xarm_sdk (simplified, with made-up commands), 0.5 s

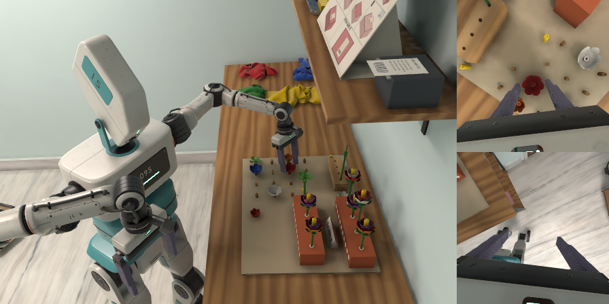R 384 -217 341, 0 0 -100, 0 -100 0, 128. L 310 605 55, 14 -3 -99, -19 -98 0, 68. Base. Camera 945 -559 1164, -50 61 -61, 80 59 -8
right.set_servo_cartesian([383.6, -216.9, 340.6, -180.0, -0.1, -0.1])
right.set_gripper_position(850)
left.set_servo_cartesian([310.0, 604.6, 55.1, -179.9, -8.0, -11.2])
left.set_gripper_position(453)
base.move(0.0, 0.0, 0.0)

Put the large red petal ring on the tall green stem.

left.set_servo_cartesian([310.7, 604.7, 54.5, -179.9, -8.1, -11.2])
left.set_gripper_position(353)
